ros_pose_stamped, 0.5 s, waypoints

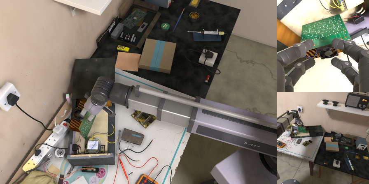R 626 473 956, 28 22 -93, -45 89 7, 28, tips 18 -22 146, 18 22 147, -18 22 147, -18 -22 147. Camera 24 587 2032, 46 -27 -85, -53 -85 -2
pose: {position: {x: 0.6260, y: 0.4728, z: 0.9561}, orientation: {x: -0.221, y: 0.958, z: 0.076, w: 0.165}}
gripper: {position: 0.0276}
thumb: {thumb_x: 0.0180, thumb_y: -0.0217, thumb_z: 0.1462}
index: {index_x: 0.0184, index_y: 0.0219, index_z: 0.1467}
middle: {middle_x: -0.0184, middle_y: 0.0219, middle_z: 0.1468}
ring: {ring_x: -0.0184, ring_y: -0.0219, ring_z: 0.1466}

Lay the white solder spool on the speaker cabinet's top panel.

pose: {position: {x: 0.6088, y: 0.6481, z: 0.9405}, orientation: {x: -0.451, y: 0.892, z: -0.016, w: 0.037}}
gripper: {position: 0.0277}
thumb: {thumb_x: 0.0180, thumb_y: -0.0225, thumb_z: 0.1462}
index: {index_x: 0.0184, index_y: 0.0215, index_z: 0.1468}
middle: {middle_x: -0.0184, middle_y: 0.0216, middle_z: 0.1467}
ring: {ring_x: -0.0184, ring_y: -0.0224, ring_z: 0.1463}
